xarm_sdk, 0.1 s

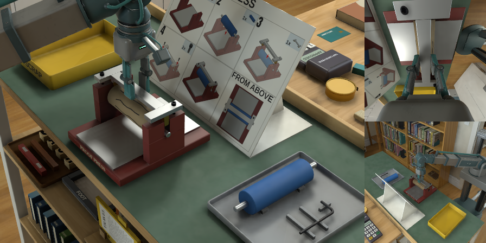R 643 -229 140, 0 0 -100, -100 -1 0, 24. Base. Camera 70 -1090 832, 50 62 -60, 78 -62 0
arm.set_servo_cartesian([642.9, -228.8, 140.1, 179.7, -0.1, -89.6])
arm.set_gripper_position(209)
base.move(0.0, 0.0, 0.0)

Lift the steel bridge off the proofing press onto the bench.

arm.set_servo_cartesian([630.4, -228.3, 172.8, 179.8, -0.1, -89.6])
arm.set_gripper_position(0)
